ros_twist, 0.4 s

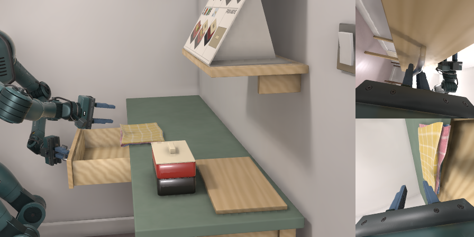R 501 -111 893, 92 35 -20, -21 -3 -98, 42. L 327 0 715, 64 -77 0, 1 0 100, 10. Base. Camera 478 -1768 1281, 16 96 -24, 99 -17 -2

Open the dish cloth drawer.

right_twist: {linear: {x: -0.003, y: -0.116, z: -0.110}, angular: {x: -0.12, y: 0.35, z: -0.66}}
right_gripper: {position: 0.042}
left_twist: {linear: {x: 0.000, y: 0.000, z: 0.000}, angular: {x: 0.00, y: 0.00, z: 0.00}}
left_gripper: {position: 0.007}
cmd_vel: {linear: {x: 0.000, y: 0.000}, angular: {z: 0.000}}
